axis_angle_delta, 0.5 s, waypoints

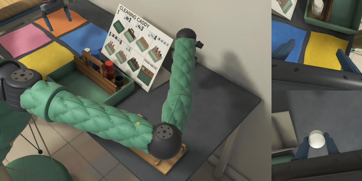R 632 -649 956, 7 -2 -100, -25 -97 1, 39. L 584 37 1025, -9 -39 -92, -98 22 0, 110. Base. Camera -372 -985 1929, 59 35 -72, 51 -86 0

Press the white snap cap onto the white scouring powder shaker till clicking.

right position: -9.2 6.3 2.5; rotation: 0.14 -0.30 0.94 0.6; gripper: 0.0
left position: 0.0 0.0 0.0
